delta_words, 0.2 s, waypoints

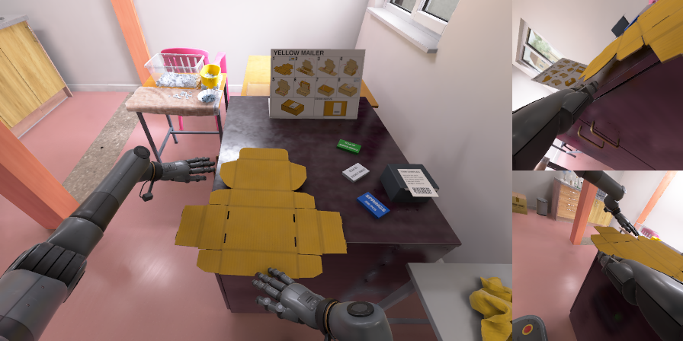R 63 636 125, -23 97 -10, -61 -6 79, 27, tips 58 103 74, 33 143 97, 6 150 105, -22 145 96. L -242 643 558, 20 94 27, -85 31 -44, 28, tips 58 -103 74, 33 -143 96, 6 -153 102, -22 -144 98. Base. Head 0 46. Camera 1476, 0 72 70, 100 0 0

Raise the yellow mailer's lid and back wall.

R down 6 tipaway 0t499500500i500500500m500503496r500499502 L right 0 close 1i500501501m500500500 B500500500
